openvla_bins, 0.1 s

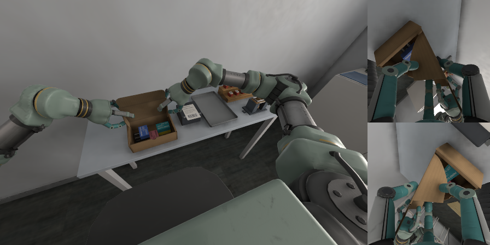R -88 -74 576, -65 40 65, 24 91 -33, 49, tips 0 -34 146, 24 19 146, -29 16 146. L -254 -27 534, 40 11 91, -41 -87 28, 49, tips 0 34 147, 24 -19 146, -29 -16 147. Base. Head -20 48. Camera 547, 0 -67 -75

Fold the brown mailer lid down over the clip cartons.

130 134 130 138 123 130 86 128 128 128 128 128 128 128 128 128 129 135 130 140 127 130 85 128 128 128 129 128 128 128 128 128 128 128 128 128 128
